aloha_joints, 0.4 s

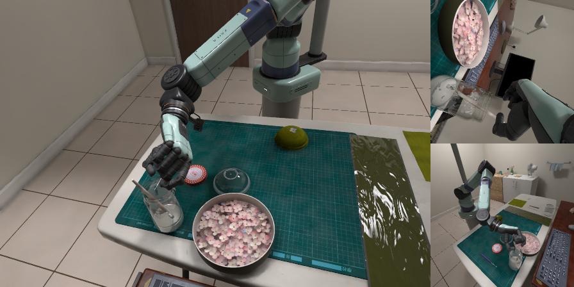R joints -59 58 -54 87 -43 -55 -4, 670 390 166, 88 21 -42, -22 98 3, 17, tips 17 25 106, 17 70 108, 7 43 73, -10 41 64, -22 40 57. Camera 690 776 562, -30 -69 -66, -87 48 -10
[-1.032, 1.015, -0.940, 1.514, -0.749, -0.963, -0.077, 0.17, 0.017, 0.025, 0.106, 0.017, 0.070, 0.108, 0.007, 0.043, 0.073, -0.010, 0.041, 0.064, -0.022, 0.040, 0.057]

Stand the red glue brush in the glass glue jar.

[-1.136, 0.823, -1.015, 1.655, -1.063, -0.939, 0.154, 0.37, 0.015, 0.010, 0.115, 0.015, 0.088, 0.119, 0.007, 0.044, 0.074, -0.010, 0.041, 0.065, -0.022, 0.040, 0.059]
